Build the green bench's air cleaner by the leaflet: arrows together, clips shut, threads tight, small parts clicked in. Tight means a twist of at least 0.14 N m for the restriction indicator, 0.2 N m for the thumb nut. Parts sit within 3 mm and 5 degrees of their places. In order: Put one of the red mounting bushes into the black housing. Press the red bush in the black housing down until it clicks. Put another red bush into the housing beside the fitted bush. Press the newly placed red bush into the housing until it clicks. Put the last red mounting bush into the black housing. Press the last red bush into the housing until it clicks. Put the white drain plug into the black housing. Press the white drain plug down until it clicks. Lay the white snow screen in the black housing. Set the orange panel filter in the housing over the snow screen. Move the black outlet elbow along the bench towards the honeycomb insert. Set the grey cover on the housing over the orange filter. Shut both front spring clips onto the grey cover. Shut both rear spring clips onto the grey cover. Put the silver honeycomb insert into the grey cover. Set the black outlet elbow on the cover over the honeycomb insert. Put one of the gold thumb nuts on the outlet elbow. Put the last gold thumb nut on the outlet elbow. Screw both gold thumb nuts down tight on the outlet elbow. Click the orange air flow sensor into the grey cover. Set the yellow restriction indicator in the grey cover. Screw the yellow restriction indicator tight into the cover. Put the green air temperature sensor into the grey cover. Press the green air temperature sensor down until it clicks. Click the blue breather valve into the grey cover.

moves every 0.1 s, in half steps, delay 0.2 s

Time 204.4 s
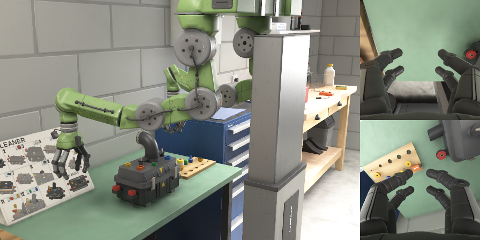C513 R488612700501600501417501444023t518480647i518519646m482520647r482480647e548565655 L402623590500600500557500582063t519539647i518460647m482460646r482539647e476567569

R439446386497508500500
R440458382497508500500
R441474377497508500500
R446496373497508500500
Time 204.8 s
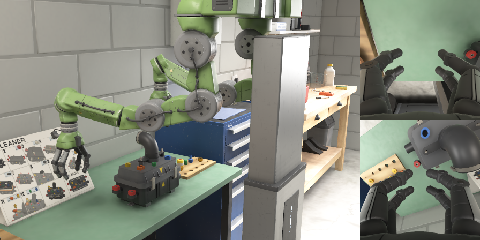C513 R475600677500600501414501449023t518480647i518519646m482520647r482480647e544563651 L402623590500600500557500582063t519539647i518460647m482460646r482539647e476567569

R451524376499508501500e472512469
R458550383499506501500e477520469 Le499498501
R471572401499504501500
R483580424499504501500
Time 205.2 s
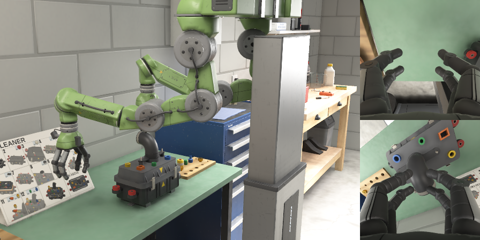C513 R463602652500600501411501454023t518480647i518519646m482520647r482480647e537562645 L402623590500600500557500582063t519539647i518460647m482460646r482539647e476567569

R491568449
R498550470
R501526487
hold
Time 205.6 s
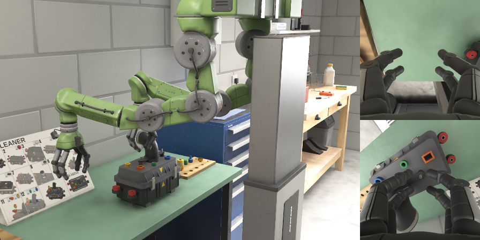C513 R459616637501600501410501456023t518480647i518519646m482520647r482480647e534571640 L402623590500600500557500582063t519539647i518460647m482460646r482539647e476567569

R503500500499500501500
hold
R503496500t500498500i500503501m500502500r500498500
R500474497500502500500t500495500i500505501m500504500r500496500
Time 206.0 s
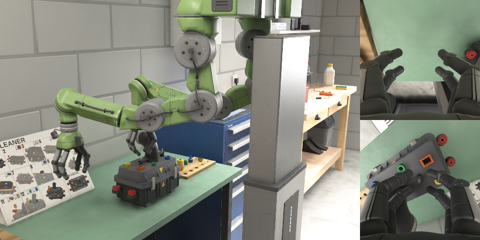C513 R459618636500600500410500456023t518480647i518519646m482520647r482480647e535573640 L402623590500600500557500582063t519539647i518460647m482460646r482539647e476567569

R499448499500506500500
R503418508500508500500i500503500
R514404525500510500500
R536422563500514500500e526440520 Le499502501
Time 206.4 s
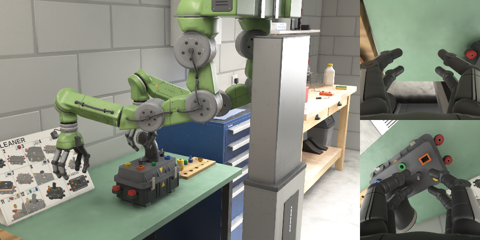C513 R459611636500600500409500459032t518476647i518523647m482524647r482477647e534570640 L402623590500600500557500582063t519539647i518460647m482460646r482539647e476567569

R556456597500516500500
R566494616500518500500e548500528
R569522618501520499500e544528524 Le500496500
R567538617500522497500
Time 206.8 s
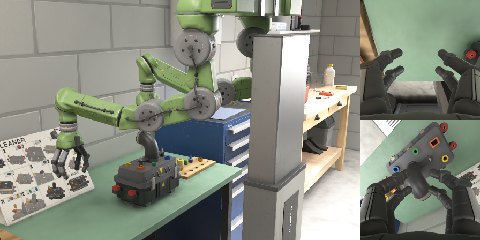C513 R466598650499600500405499468033t518475647i518524647m482524647r482476647e538560643 L402623590500600500557499582063t519539647i518460647m482460646r482539647e476567569

R567546614500522497500
R567554611501522499500e535528513
R566556610503524500500
R564558609503524500500
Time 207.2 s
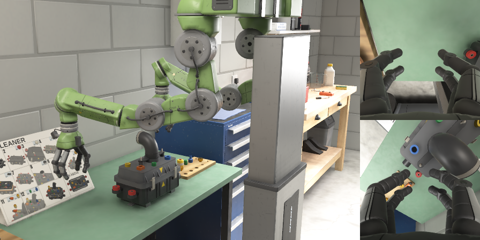C513 R480606674500600499402500482033t518475647i518524647m482524647r482476647e547566648 L402623590500600500557500582063t519539647i518460647m482460646r482539647e476567569

R564562609501524499500
R563564607501524499500
R564566606501524499500
R563566604503524500500
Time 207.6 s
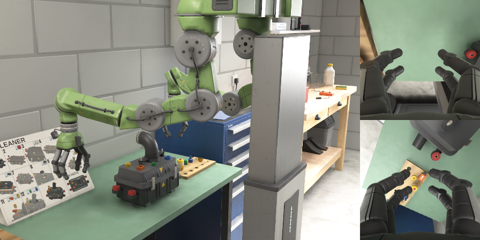C513 R492618696500600499400500499033t518475647i518524647m482524647r482476647e552572651 L402623590500600500557500582063t519539647i518460647m482460646r482539647e476567569

R563566604503522500500
R563566604503522500500
R566566604503520500500
R566566604501518501500
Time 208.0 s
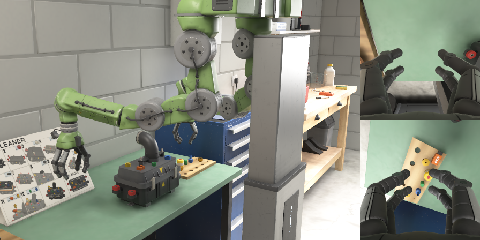C513 R505631718500600499401500516033t518475647i518524647m482524647r482476647e552578657 L402623590500600500557500582063t519539647i518460647m482460646r482539647e476567569

R563564604501516501500
R559558597503514500500
R554548585503512500500
R543532565503508500500
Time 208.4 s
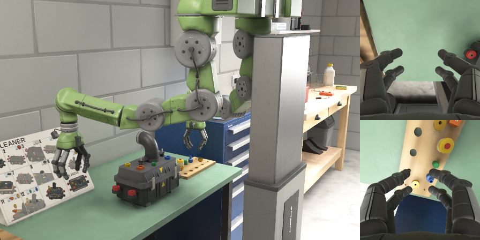C513 R517645739500600498404500528033t518475647i518524647m482524647r482476647e551581669 L402623590500600500557500582063t519539647i518460647m482460646r482539647e476567569

R530516544503506500500
R516506521
hold
hold
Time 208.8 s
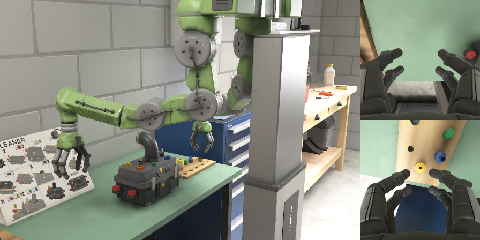C513 R525651752500600499406500533033t518475647i518524647m482524647r482476647e551580680 L402623590500600500557500582063t519539647i518460647m482460646r482539647e476567569

hold
hold
R499520499
R497538500
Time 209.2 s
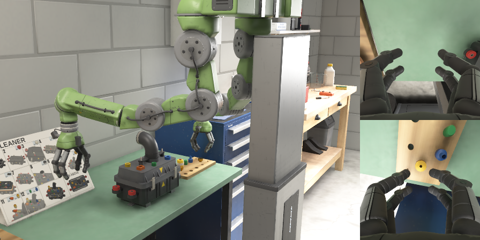C513 R525651752500600500406500533033t518475647i518524647m482524647r482476647e551579680 L402623590500600500557500582063t519539647i518460647m482460646r482539647e476567569

R497548500
R500544500
R501534499
R501518499
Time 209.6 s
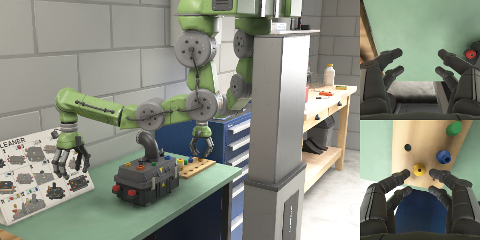C513 R524659752500600499406500533033t518475647i518524647m482524647r482476647e550580681 L402623590500600500557500582063t519539647i518460647m482460646r482539647e476567569

R500506497
hold
hold
hold
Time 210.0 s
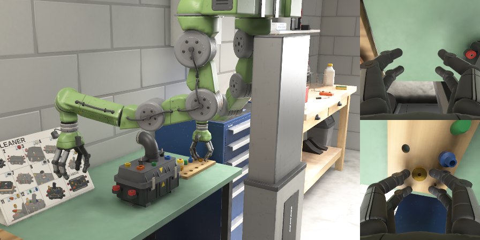C513 R524663752500600499406500533033t518475647i518524647m482524647r482476647e550581682 L402623590500600500557500582063t519539647i518460647m482460646r482539647e476567569

hold
hold
R503496500
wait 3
R500500497t500506500i500494500m500495500r500506500
R500502497
Rt500505500m500495500
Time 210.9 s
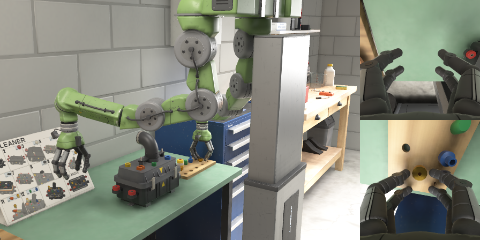C513 R525663753500600500406500533033t518475647i518524647m482524647r482476647e550581682 L402623590500600500557500582063t519539647i518460647m482460646r482539647e476567569

Rt500510496i500485495m500485495r500515494
Rt500516493i500477490m500477490r500523490
Rt500512495i500482492m500485493r500515493
Rt500508497i500487495m500498499r500502499
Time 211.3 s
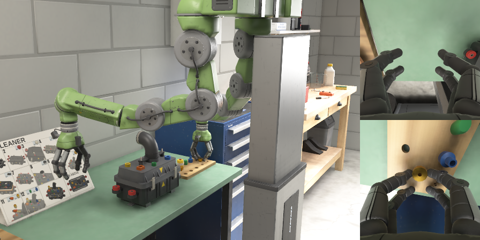C513 R524663752500600500406500533022t518481647i518519647m482517646r482484646e550581682 L402623590500600500557500582063t519539647i518460647m482460646r482539647e476567569

Rt500505498i500491497m500503502r500497502
R501494499t500503499i500495498m500506503r500494503
R501478499m500506502r500494502
R499460496500498500500
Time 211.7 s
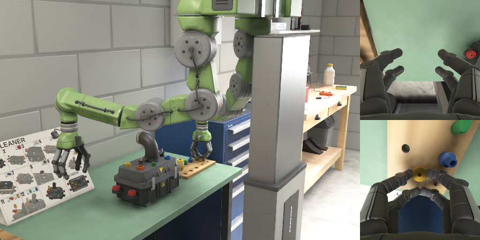C513 R524663752500600500406500533021t518481646i518518646m482508642r482493642e550581682 L402623590500600500557500582063t519539647i518460647m482460646r482539647e476567569

R490448479500492500500t500505498i500494498m500501500r500499500
R479442459500484500500t500508497i500489496m500495498r500505498
R463434435500472500500t500512496i500483494m500489496r500511496
R449424418500462500500t500514495i500480492m500487495r500513495
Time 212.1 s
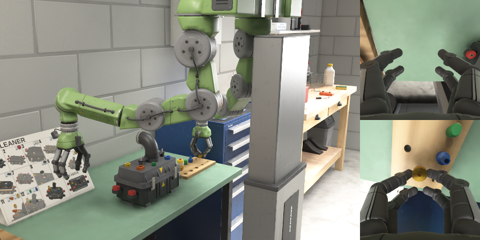C513 R523655750500600500405500530022t518481646i518519646m482513644r482488644e551581677 L402623590500600500557500582063t519539647i518460647m482460646r482539647e476567569

R444422408500456500500i500481493
R441424406499450499500t500510497i500485495m500497499r500503499
R440428404499444499500t500508498i500489497m500501501r500499501
R439428403497440500500t500506499i500491498m500503502r500497502
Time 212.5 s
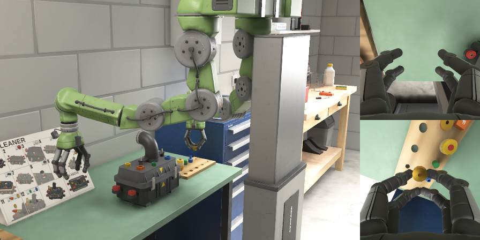C513 R514642736500600501400500507020t518482646i518518646m482506642r482495642e551581667 L402623590500600500557500582063t519539647i518460647m482460646r482539647e476567569

R440432401497438500500t500504499i500493498m500505502r500495502
R439434400497434500500t500503499i500494499m500505502r500495502
R440436399497432500500i500495499m500505502r500495502
R439436397499430499500t500503499i500496499m500504501r500496501
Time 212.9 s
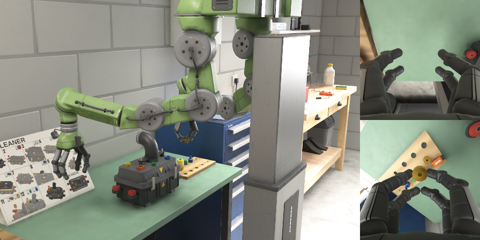C513 R502627716500600501406500466021t518481647i518519647m482509644r482492644e551578657 L402623590500600500557500582063t519539647i518460647m482460646r482539647e476567569

R436440397499430499500t500502499i500496499r500497501
R436442397497430500500i500497499m500503500
R437446396497430500500r500498500
R436450394497430500500
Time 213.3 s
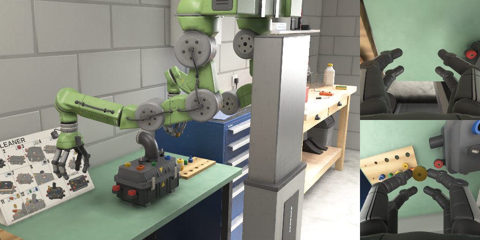C513 R489614695500600501433501426022t518481647i518519647m482514646r482487646e550571652 L402623590500600500557500582063t519539647i518460647m482460646r482539647e476567569

R433456391499432501500
R434460390499434501500
R433470389499438501500t500504499i500494498m500498500r500502500
R433482389497442500500t500505498i500493497m500496499r500504499
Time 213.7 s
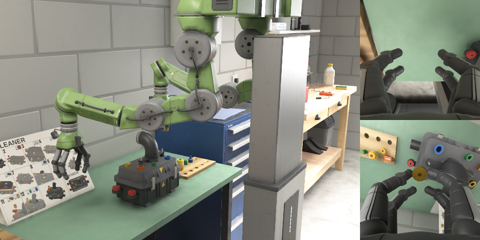C513 R475604674500600501476501403023t518481647i518519647m482516646r482485646e545564649 L402623590500600500557500582063t519539647i518460647m482460646r482539647e476567569

R433506391497446500500
R437532399499452501500i500494498r500502499
R451560421499460501500t500503499i500495499m500501500r500499500
R470576448499468501500
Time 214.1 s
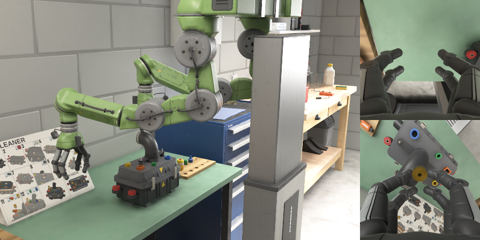C513 R461601651501600500518500402022t518481646i518519646m482513645r482488645e534560644 L402623590500600500557500582063t519539647i518460647m482460646r482539647e476567569

R489570475499478501500m500501500e496530493
R499552493499486504500t500504499i500493498m500499500r500501500
R503528500t500505499i500492498m500498500r500502500
hold
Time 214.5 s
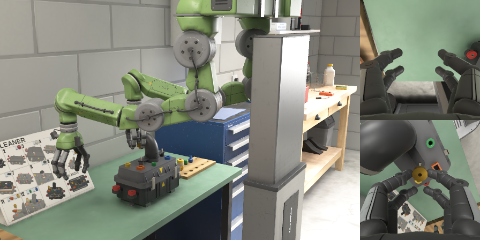C513 R453614638501600501541500409022t518481646i518519647m482514645r482487645e529566640 L402623590500600500557500582063t519539647i518460647m482460646r482539647e476567569

Ri500494498r500501500
R501498501500500500500t500504499i500495498m500501500r500499500
Rt500503499i500496499m500502501r500498501
R503498500m500503501r500497501
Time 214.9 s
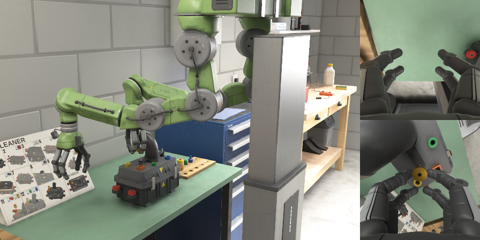C513 R453618638500600500543500410022t518481647i518519647m482512645r482489645e530568640 L402623590500600500557500582063t519539647i518460647m482460646r482539647e476567569

Rt500502499i500497499
Rm500502500r500498500
R504498501r500498500
hold
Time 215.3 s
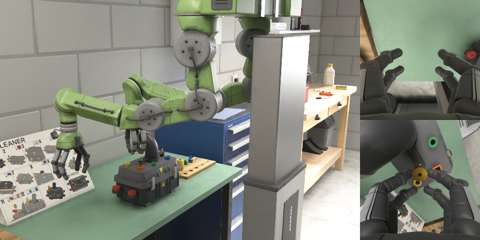C513 R453618638500600500544500410023t518481647i518519647m482515646r482486646e530567640 L402623590500600500557500582063t519539647i518460647m482460646r482539647e476567569

Rm500501500
Rt500504499i500495498m500499500r500502500
Rt500505499i500493498m500497499r500504499
Ri500492498m500496499r500504499
R504500501i500494498m500498499r500502499
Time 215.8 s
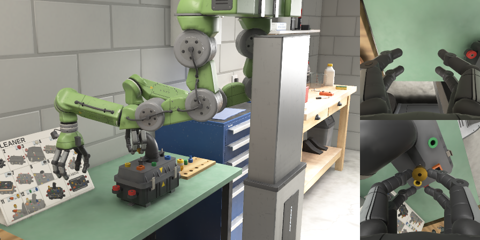C513 R453618638500600500544500410022t518481647i518519647m482516646r482485646e530567640 L402623590500600500557500582063t519539647i518460647m482460646r482539647e476567569

R507504501t500503499i500495498m500501500r500499500
R507508501i500496499
R507508501m500502501r500497501
R506508500t500502499i500497499m500502501
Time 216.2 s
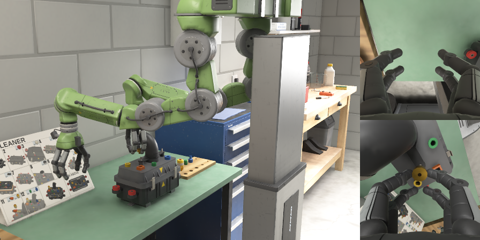C513 R453618638500600500544500410022t518481647i518519647m482513645r482488645e530568640 L402623590500600500557500582063t519539647i518460647m482460646r482539647e476567569

R506510500
R503512500
R503514500i500497499m500501500r500499500
R503514500
